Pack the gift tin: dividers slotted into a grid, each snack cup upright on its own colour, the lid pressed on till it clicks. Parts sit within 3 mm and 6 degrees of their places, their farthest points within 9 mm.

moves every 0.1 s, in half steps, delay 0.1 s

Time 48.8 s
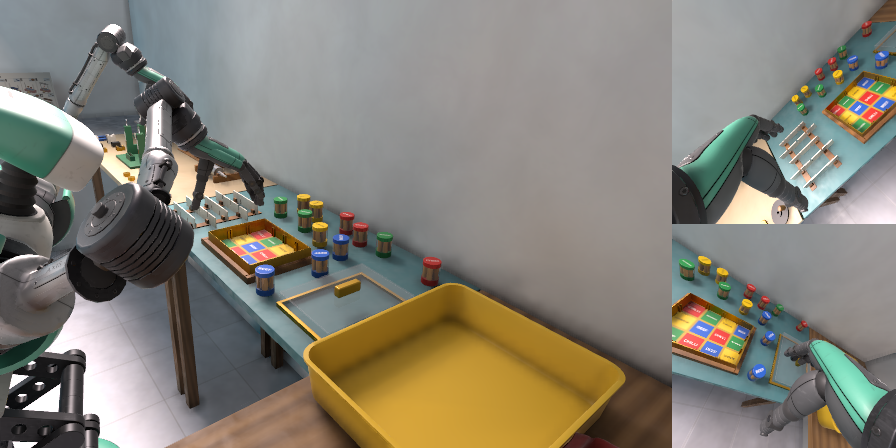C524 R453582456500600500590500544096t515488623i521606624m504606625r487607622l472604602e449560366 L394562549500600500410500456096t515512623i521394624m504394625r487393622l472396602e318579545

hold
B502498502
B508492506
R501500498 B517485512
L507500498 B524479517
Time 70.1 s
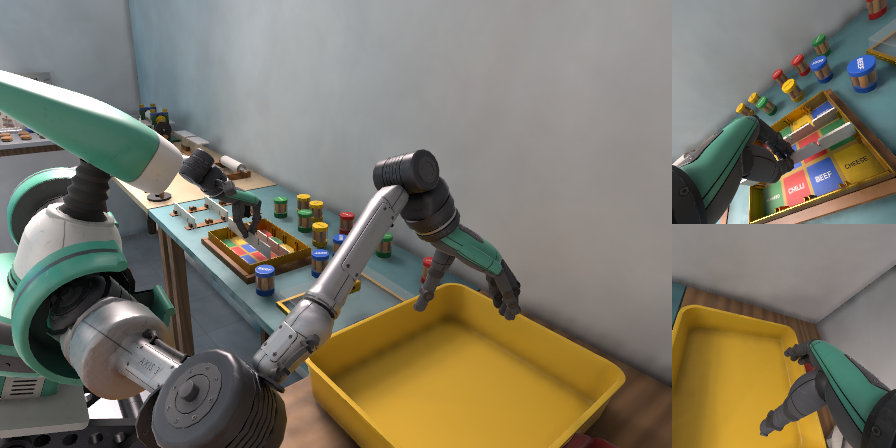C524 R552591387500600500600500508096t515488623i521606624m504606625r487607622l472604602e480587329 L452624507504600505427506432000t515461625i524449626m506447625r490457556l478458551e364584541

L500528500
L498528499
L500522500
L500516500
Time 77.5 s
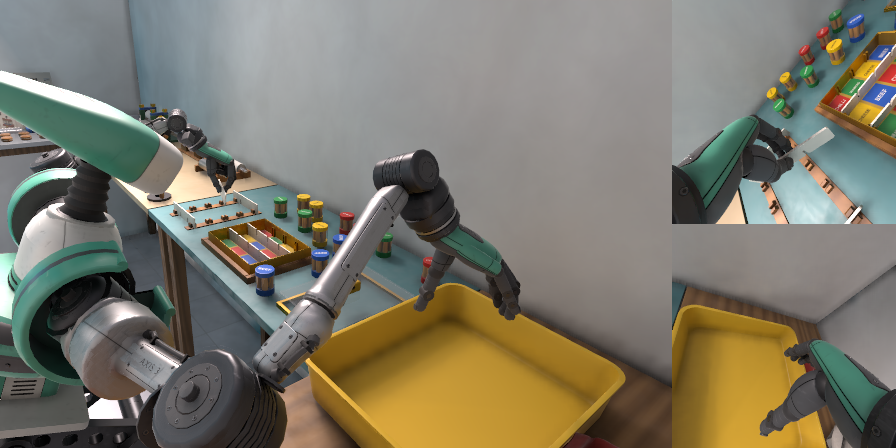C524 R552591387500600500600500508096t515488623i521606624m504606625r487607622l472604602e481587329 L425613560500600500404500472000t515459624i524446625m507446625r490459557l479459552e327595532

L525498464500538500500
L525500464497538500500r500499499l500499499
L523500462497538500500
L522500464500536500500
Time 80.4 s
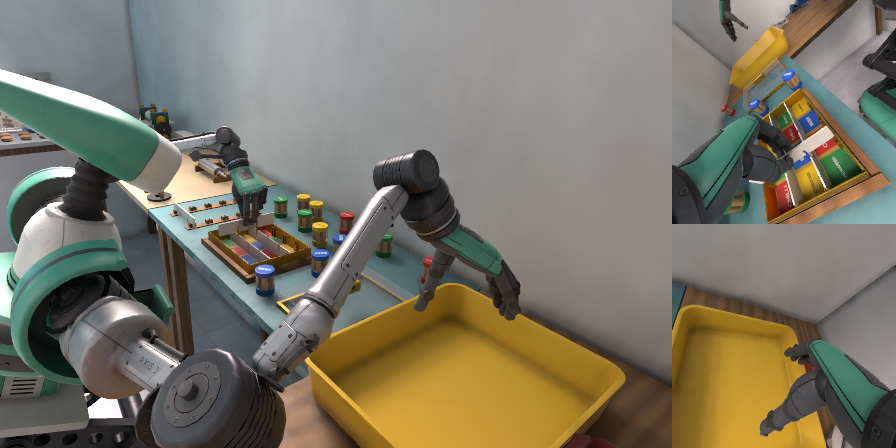C524 R552591387500600500600500508096t515488623i521606624m504606625r487607622l472604602e480586328 L449621523506600496438507578000t516459624i524445625m507446625r490457556l478458551e352591540

L499508502
L500512500
L500516500
L498516499
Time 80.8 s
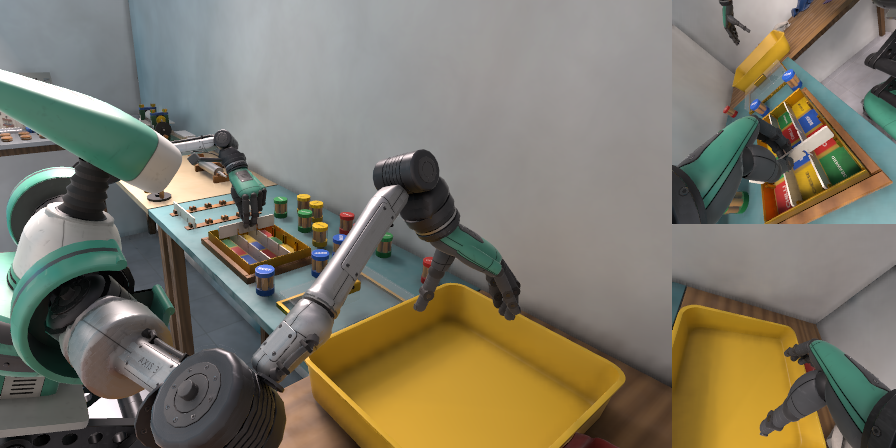C524 R552591387500600500600500508096t515488623i521606624m504606625r487607622l472604602e480586328 L449622523508600495438509578000t516459624i524445625m507446625r490457556l478458551e351592540

L498510499
hold
hold
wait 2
L500508500
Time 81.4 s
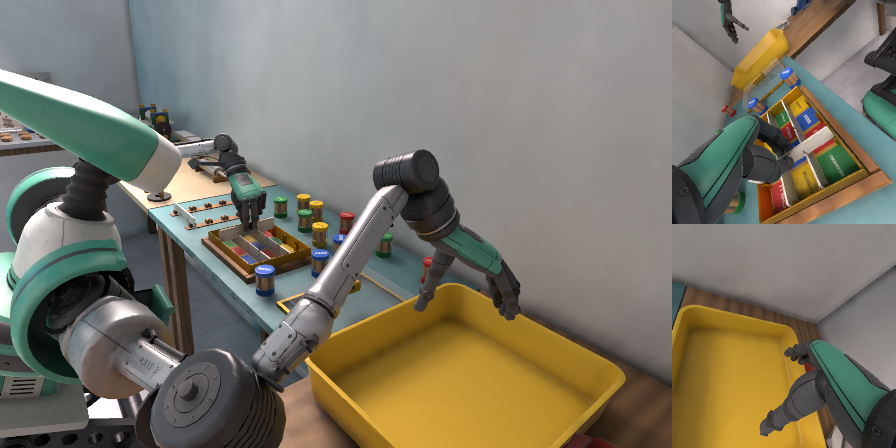C524 R552591387500600500600500508096t515488623i521606624m504606625r487607622l472604602e480586328 L449624523508600495438509578000t516459624i524446625m507446625r490457556l478458551e351593540

L500516500
L500524500e500498500
L500528500
L500524500
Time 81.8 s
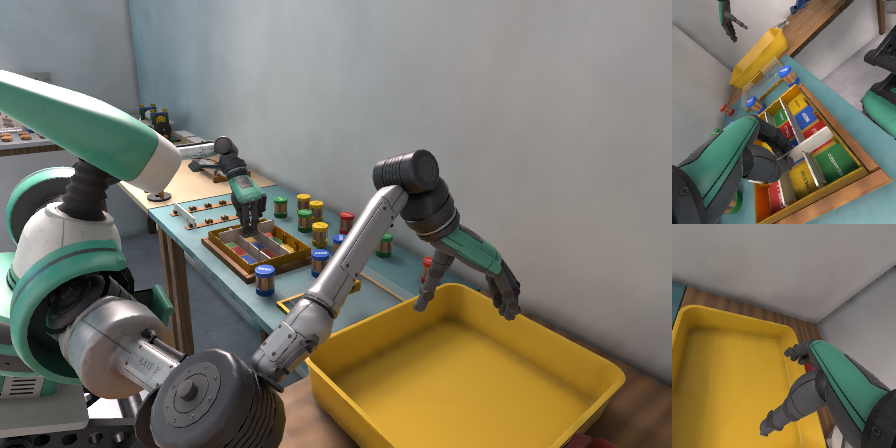C524 R551591387500600500600500508096t515488623i521606624m504606625r487607622l472604602e480587329 L449628523508600495438509578000t516459624i524446625m507446625r490457556l478458551e350593540

L500518500
hold
hold
hold
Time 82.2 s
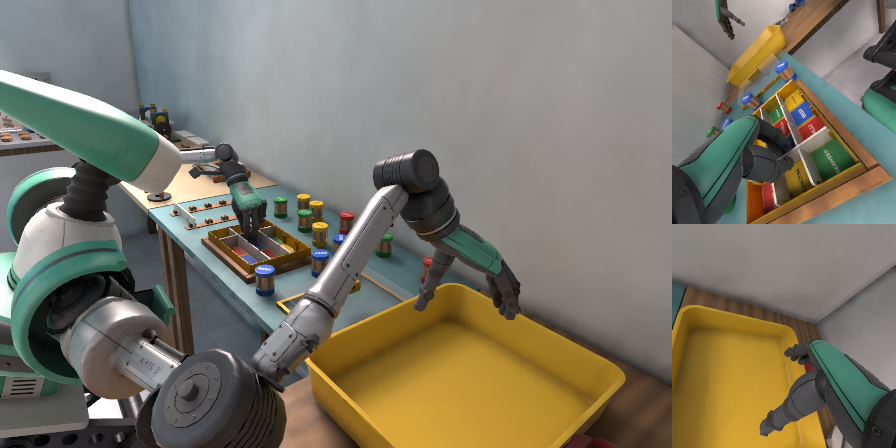C524 R552591387500600500600500508096t515488623i521606624m504606625r487607622l472604602e480587329 L449631523508600495438509578000t516459624i524446625m507446625r490457556l478458551e350593540

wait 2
Lt501495499i499502500m499503499
Lt501500500i500501500m500501500
Lt500501500i500499500m500499500
Lt500501500i500498500m500498500
Lt500502500i500497500m500497500
Lt500502500i500497500m500497500
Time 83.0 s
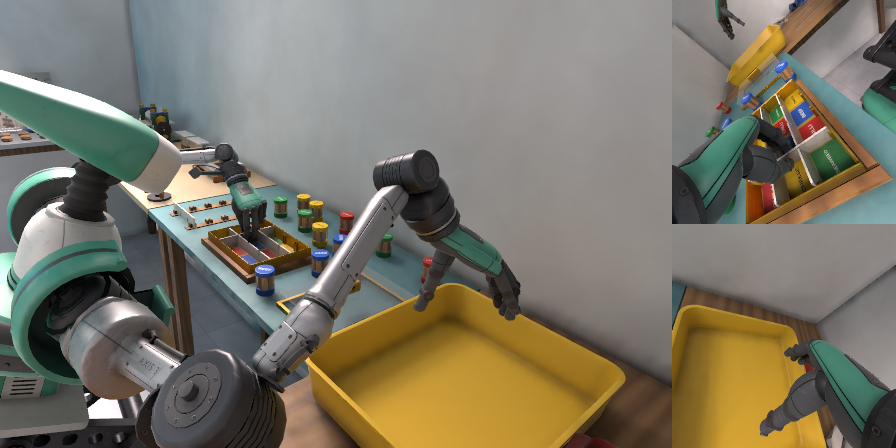C524 R552591387500600500600500508096t515488623i521606624m504606625r487607622l472604602e480587329 L449631523508600495438509578003t515461624i524443625m506444625r490457556l478458551e350593540

Lt500502500i500499500
Lt500503500r500500503l501502502
Li500499500m500499500r500501504l500501502
Lr500502507l500501504
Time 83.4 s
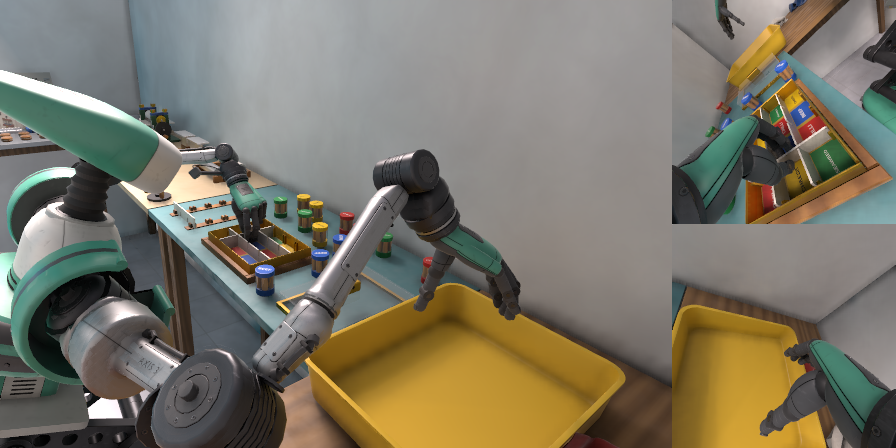C524 R552591387500600500600500508096t515488623i521606624m504606625r487607622l472604602e480587329 L449631523508600495438509578008t515464624i524442625m507441625r490458558l478459552e350593540

L500492500l500501503
L500480500t500501500r500500504l501502505
L500460500t500505500i500496500m500496500r500500502
L498436499r500500502l501501503
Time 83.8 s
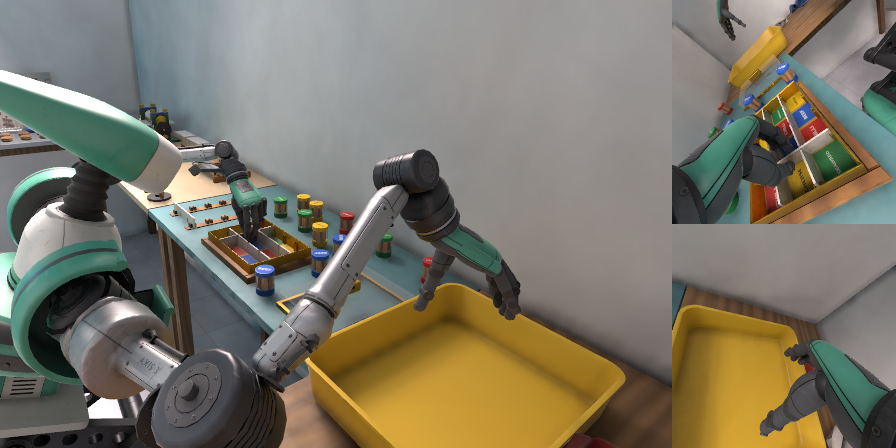C524 R552591387500600500600500508096t515488623i521606624m504606625r487607622l472604602e480587329 L449628523508600495438509578010t515466624i524441625m507441625r490459564l478461557e350593540

L491426505
L474432515t500501500r500500502l500500501
L465450523499490502500l500500501
L462472523499474502500
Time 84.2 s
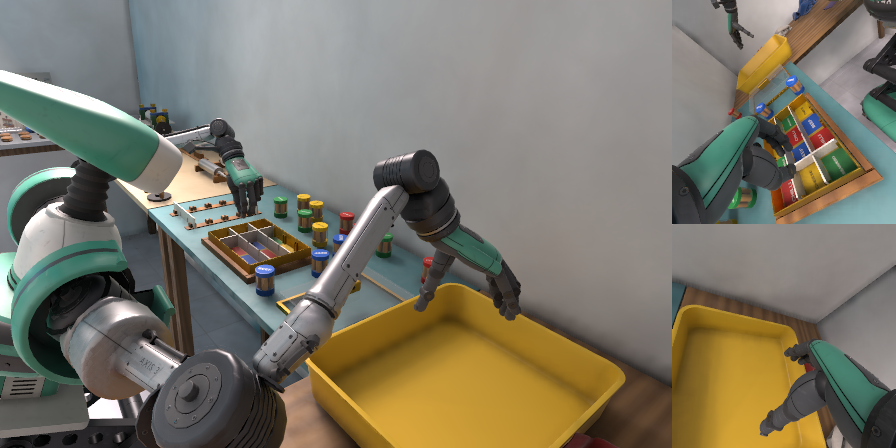C524 R552591387500600500600500508096t515488623i521606624m504606625r487607622l472604602e480587329 L446614525508600495438509578018t515470624i524437625m507437625r490459566l479461559e350590540

L462486523499464502500
L461492525500462503500
L461496525500462503500
L462498523500462503500
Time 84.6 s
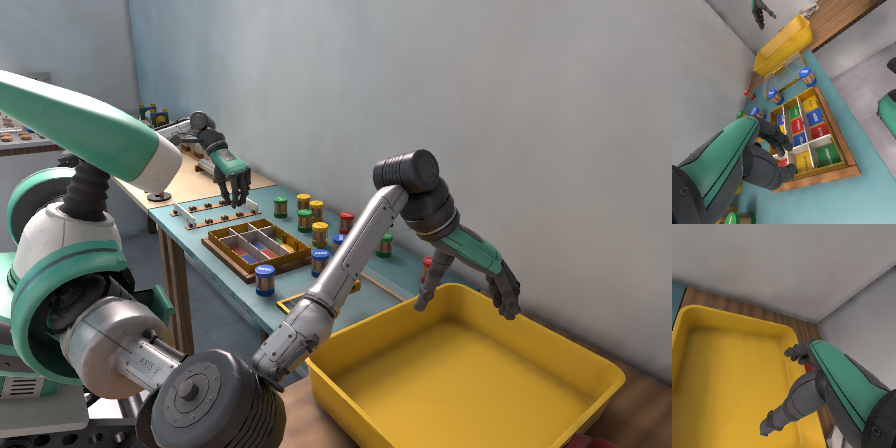C524 R552591387500600500600500508096t515488623i521606624m504606625r487607622l472604602e480587329 L437611531507600496419508559018t515470624i524437625m507437625r490459566l479461560e340591537

L462498523499462502500
L462500523499462502500
L461500525500462503500
L461498525500462503500
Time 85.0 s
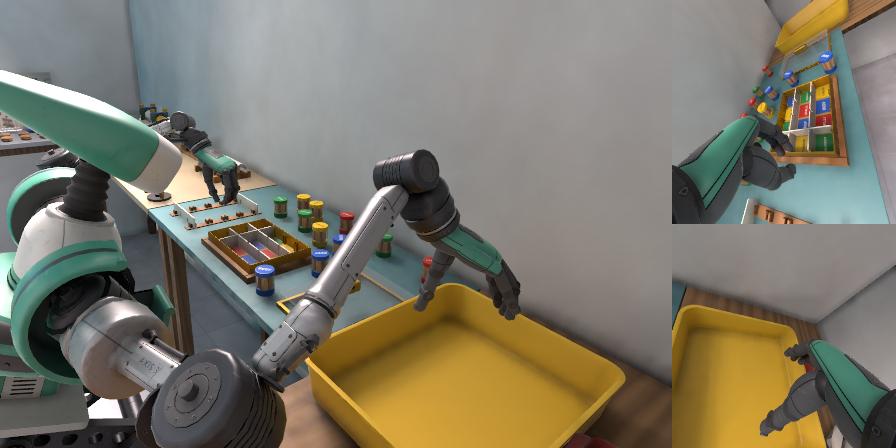C524 R552591387500600500600500508096t515488623i521606624m504606625r487607622l472604602e480587329 L429611536507600498406507533018t515470624i524437625m507437625r490459566l479461560e329594533

L462498523500462503500
L462500523499462504500e467514480
L461500525499462504500e471516481
L461500525500464503500e473516480
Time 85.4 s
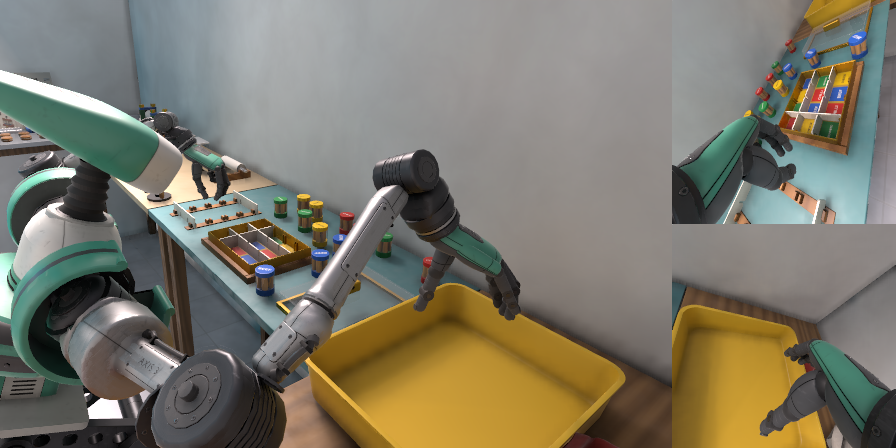C524 R552591387500600500600500508096t515488623i521606624m504606625r487607622l472604602e481587329 L420611542504600499400504501018t515470624i524437625m507437625r490459566l479461560e319597526

L461498525500464503500
L462500523500462503500
L462500523500462503500
L462500523500462503500
